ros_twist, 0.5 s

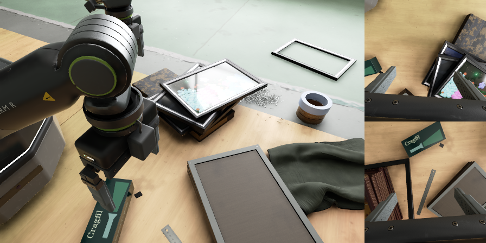R 594 76 314, 0 0 -100, 0 100 0, 110. L 335 394 280, 0 0 -100, 0 100 0, 110. Camera 771 -76 647, -34 62 -70, 88 48 0

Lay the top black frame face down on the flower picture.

right_twist: {linear: {x: 0.001, y: -0.001, z: -0.031}, angular: {x: 0.00, y: 0.00, z: 0.00}}
right_gripper: {position: 0.110}
left_twist: {linear: {x: 0.000, y: 0.000, z: -0.032}, angular: {x: 0.00, y: 0.00, z: 0.00}}
left_gripper: {position: 0.110}
